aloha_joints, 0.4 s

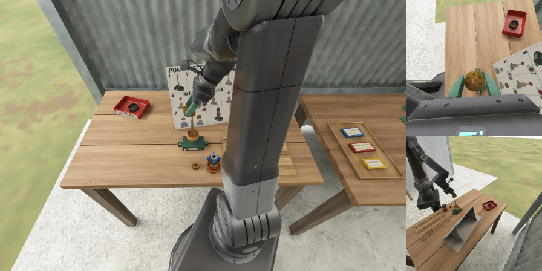R joints -40 21 97 34 60 86, 338 308 1069, -23 44 -87, 88 47 0, 47. Torso joints 508. Base. Head 26 51. Camera -101 35 1544, 56 28 -78, 44 -90 0
[-0.704, 0.369, 1.685, 0.595, 1.051, 1.498, 0.42, 0.508, 0.000, 0.000, 0.000, 0.455, 0.891]

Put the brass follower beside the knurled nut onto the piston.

[-0.684, 0.410, 1.671, 0.603, 1.035, 1.463, 0.33, 0.508, 0.000, 0.000, 0.000, 0.455, 0.891]
